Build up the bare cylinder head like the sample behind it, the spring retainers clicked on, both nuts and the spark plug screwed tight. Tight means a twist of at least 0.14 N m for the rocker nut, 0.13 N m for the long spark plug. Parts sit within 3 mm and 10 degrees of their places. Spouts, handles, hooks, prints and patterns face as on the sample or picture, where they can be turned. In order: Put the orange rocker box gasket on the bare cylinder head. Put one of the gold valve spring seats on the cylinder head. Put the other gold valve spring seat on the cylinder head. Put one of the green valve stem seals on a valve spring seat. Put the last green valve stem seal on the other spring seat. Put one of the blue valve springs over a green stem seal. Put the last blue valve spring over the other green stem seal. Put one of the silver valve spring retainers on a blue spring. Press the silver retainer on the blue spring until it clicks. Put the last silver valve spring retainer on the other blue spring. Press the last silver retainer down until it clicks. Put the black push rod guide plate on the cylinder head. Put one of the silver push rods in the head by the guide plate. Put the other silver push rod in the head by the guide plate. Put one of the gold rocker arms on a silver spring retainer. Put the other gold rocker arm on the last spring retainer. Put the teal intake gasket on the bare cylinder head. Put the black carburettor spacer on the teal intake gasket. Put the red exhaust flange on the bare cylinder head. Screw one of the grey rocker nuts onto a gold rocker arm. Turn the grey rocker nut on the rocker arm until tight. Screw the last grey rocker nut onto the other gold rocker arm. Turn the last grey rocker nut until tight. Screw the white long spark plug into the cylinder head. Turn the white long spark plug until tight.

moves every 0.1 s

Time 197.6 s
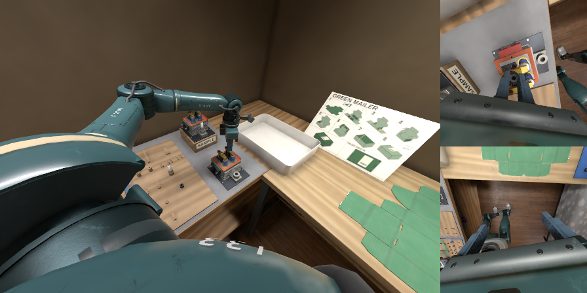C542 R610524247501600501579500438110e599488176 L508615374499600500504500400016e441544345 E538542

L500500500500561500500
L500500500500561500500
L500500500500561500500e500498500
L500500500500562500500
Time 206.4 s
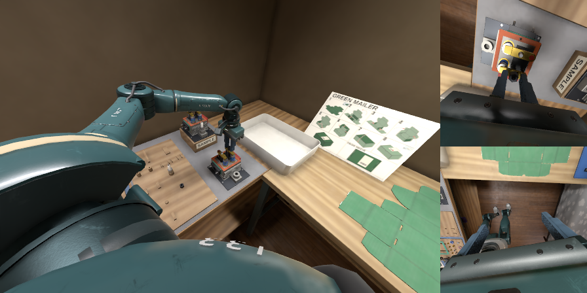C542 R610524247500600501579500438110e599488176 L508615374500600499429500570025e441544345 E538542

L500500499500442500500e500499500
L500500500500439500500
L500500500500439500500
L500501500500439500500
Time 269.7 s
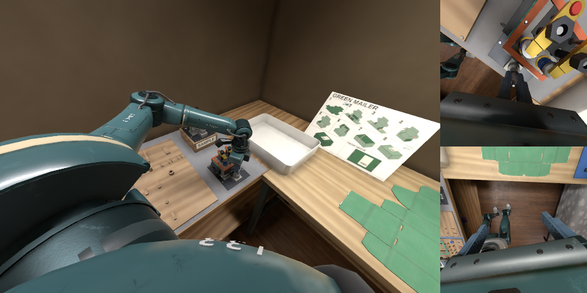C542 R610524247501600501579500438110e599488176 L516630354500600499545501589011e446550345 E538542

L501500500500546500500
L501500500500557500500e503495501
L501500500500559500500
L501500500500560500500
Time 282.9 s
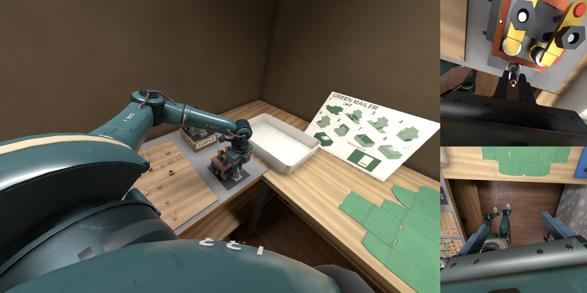C542 R610524247500600501579500438110e599488176 L516630354499600499566501575020e446549345 E538542

L500500500500464500500
L500500500500485500500
hold
hold
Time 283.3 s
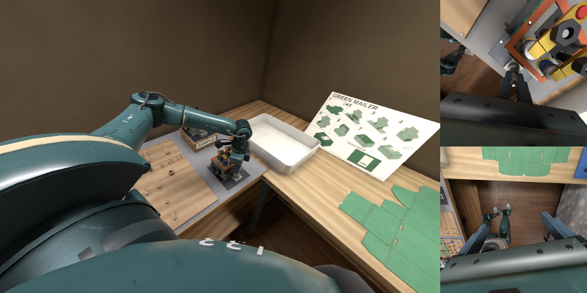C542 R610524247500600501579500438110e599488176 L516630354499600499539501592011e446550345 E538542

hold
L501500500500504500500
L501500500500524500500e503495501
L500500500500546500500
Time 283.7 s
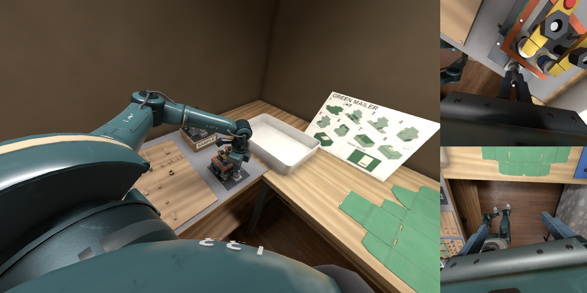C542 R610524247501600501579500438110e599488176 L516630354499600499550501586011e446549345 E538542

L500500500500558500500
L500500500500560500500
L501500500500560500500
L501500500500560500500
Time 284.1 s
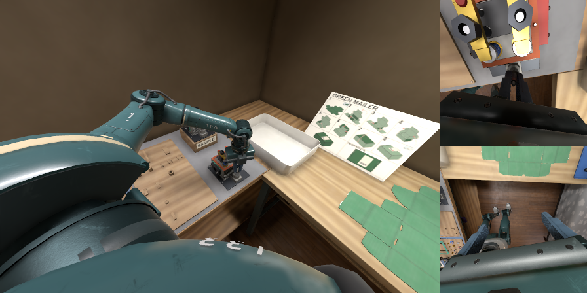C542 R610524247501600501579500438110e599488176 L516630354499600500600501510011e447549345 E538542

L501500500500561500500e503494501
L501500500500561500500
L500500500500561500500
L500500500500560500500
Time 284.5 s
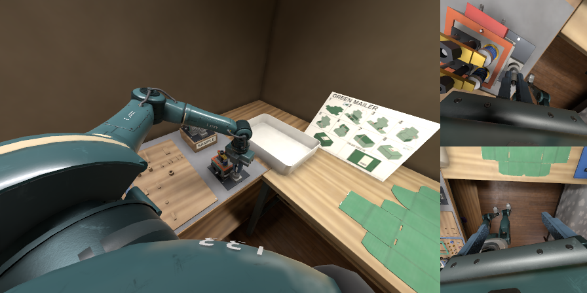C542 R610524247501600501579500438110e599488176 L516630354499600500572500431011e447547346 E538542

L501500500500561500500
L501500500500561500500
L501501500500561500500e503495501
L501501500500560500500
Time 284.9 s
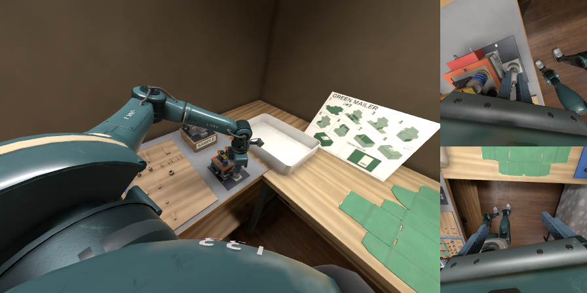C542 R610524247500600501579500438110e599488176 L516630354499600500494500400011e447546346 E538542

L501501500500560500500
L501501500500560500500
L501501500500560500500
L501501500500560500500
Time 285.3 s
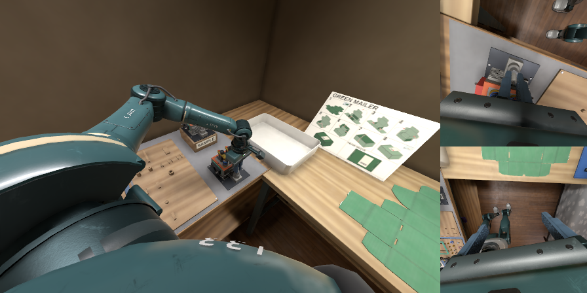C542 R610524247501600501579500438110e599488176 L516630354500600500420500439011e448545346 E538542

L501501500500560500500
L501501500500561500500e502497500
L501501500500560500500
L501501500500560500500
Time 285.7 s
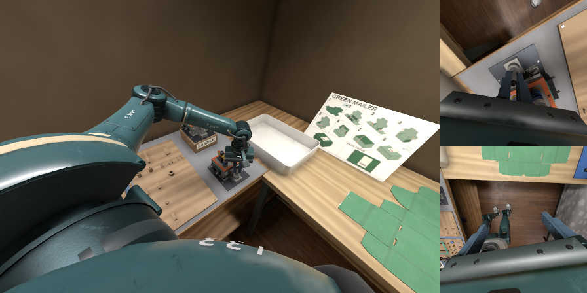C542 R610525247501600501579500438110e600488176 L516631354500600500401500511011e448546346 E538542

L501501500500561500500
L501501500500560500500
L501501500500560500500e504496501
L501501500500556500500
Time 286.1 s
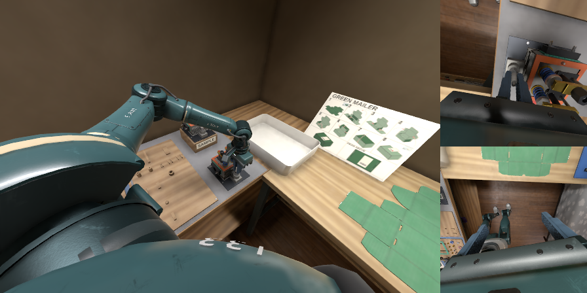C542 R610524247500600501579500438110e600488176 L516631354500600499452500588011e448544346 E538542

L501501500500536500500
L501501500500515500500
hold
hold
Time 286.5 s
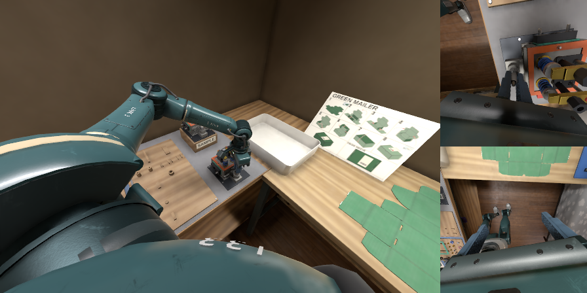C542 R610524247501600501579500438110e599488176 L516630354500600499473500596011e449544346 E538542

L501500500500500500510
L501500500500500500509
hold
hold
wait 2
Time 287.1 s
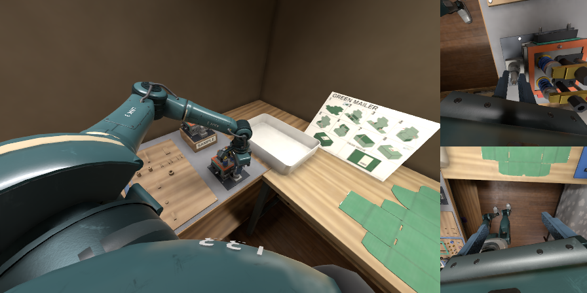C542 R610524247500600501579500438110e599488176 L517630354500600499473500596020e449544346 E538542

L500501500500496500500
L500501500500476500500
L500500500500455500500
L499500500500444500500
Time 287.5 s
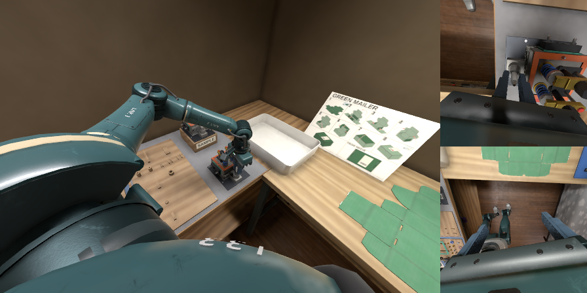C542 R610524247500600501579500438110e599488176 L517631354500600499444500583020e448544346 E538542

L499500500500442500500
L500500500500441500500e500499500
L500500500500442500500
L501500500500441500500
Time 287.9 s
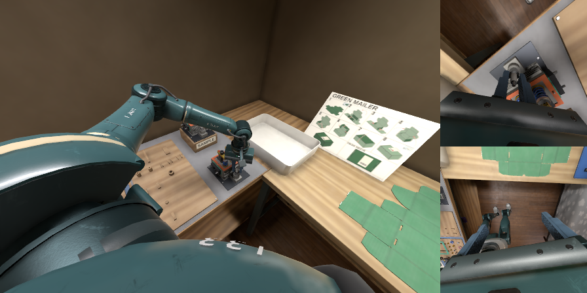C542 R610524247500600501579500438110e599488176 L516631354500600500401500515020e448545346 E538542

L500500500500441500500
L500500500500441500500
L500500500500442500500
L500500500500442500500e500499500
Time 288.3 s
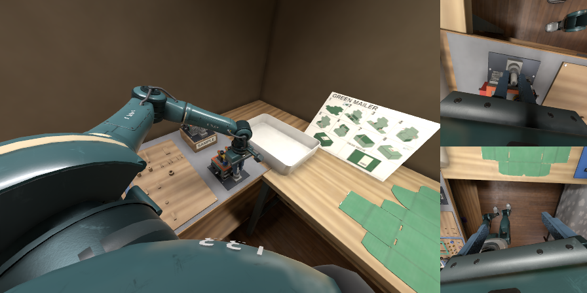C542 R610524247500600501579500438110e599488176 L516631353500600500417499445020e448547346 E538542

L500500501500441500500
L500500500501441500500
L500500500500441500500
L500500500500441500500
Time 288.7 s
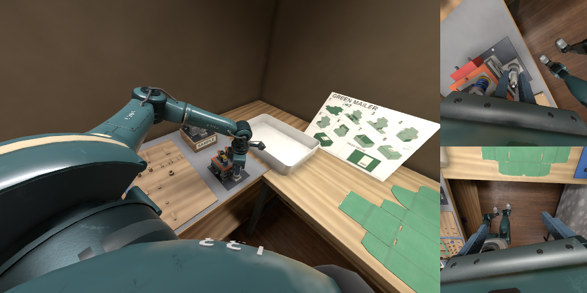C542 R610524247500600501579500438110e599488176 L516631354499600500496500400020e447547346 E538542

L500500500500441500500e499500500
L500500500500442500500
L500499500500442500500
L499500500500442500500
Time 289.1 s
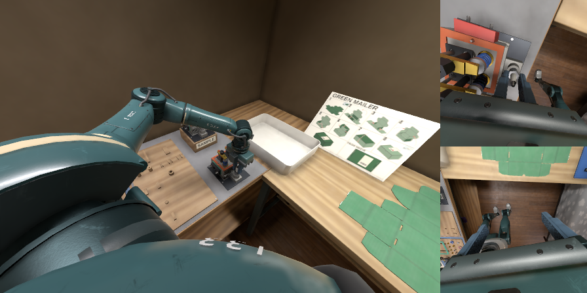C542 R610524247500600501579500438110e599488176 L516630354499600500571500430020e447547346 E538542

L500501500500441500500
L500500500500441500500e500500500
L500500500500442500508
L500500500500443500500
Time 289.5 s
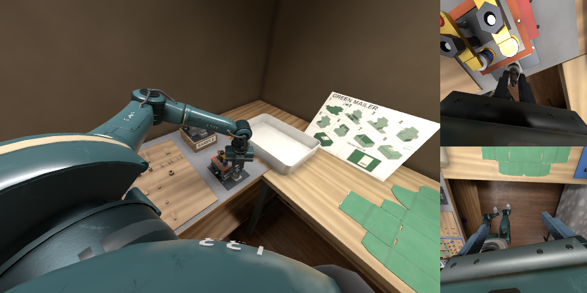C542 R610524247501600501579500438110e599488176 L516631354500600500600500506022e447548345 E538542

L500500500500444500500
L500500500500444501500
L500500500500448500500
L500503500500467500500
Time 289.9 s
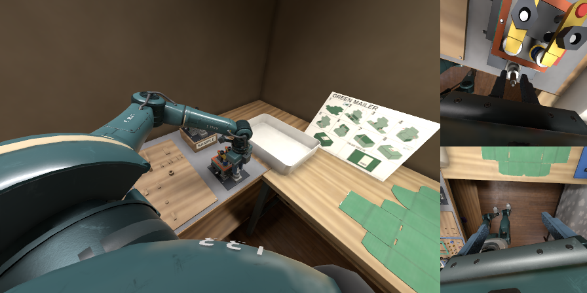C542 R610524247500600501579500438110e599488176 L516631354499600499567501575028e446550345 E538542

L500506500500487500500
L500507500
L500507500500500500483
hold
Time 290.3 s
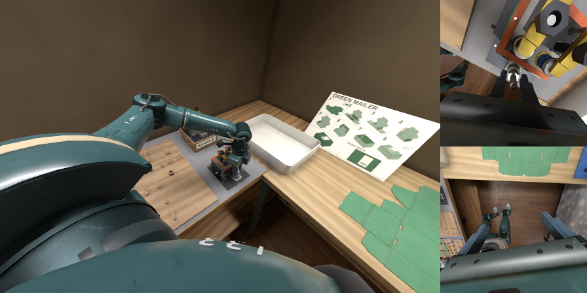C542 R610524247500600501579500438110e599488176 L516633354499600499557501582024e447551345 E538542

hold
hold
hold
hold
L500500501500504500500e502496501
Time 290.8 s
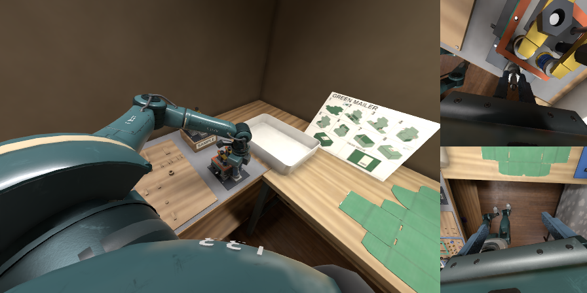C542 R610524247500600501579500438110e599488176 L516634354499600499557501582020e447552345 E538542

L500500501500523500500
L500501501500543500500
L500501501500553500500
L500501501500556500500
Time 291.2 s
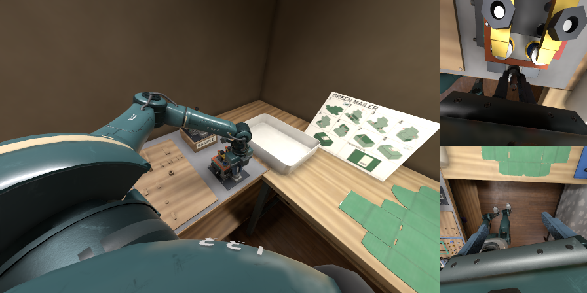C542 R610524247500600501579500438110e599488176 L516633354499600499585501553020e447550345 E538542

L500501501500557500500e503495501
L501501501500556500500
L501501501500556500500
L501501501500557500500
